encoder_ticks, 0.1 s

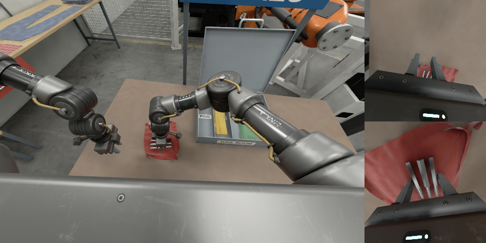R joints 77 -17 -112 81 -64 -10 92, 381 125 839, -1 11 -99, -99 -11 0, 63. L joints 108 41 -143 144 -52 -22 95, 311 308 941, 0 -1 -100, 99 11 0, 29. Torso joints 811. Base. Head 2 58. Camera 119 3 1492, 53 2 -85, 4 -100 0
2926,1853,770,2970,1323,1936,3091,63,3275,2517,422,3685,1455,1792,3127,29,811,0,0,2048,2072,2708

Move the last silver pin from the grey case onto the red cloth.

2926,1852,770,2966,1323,1939,3088,59,3275,2517,422,3685,1455,1792,3126,29,811,0,0,2048,2073,2709
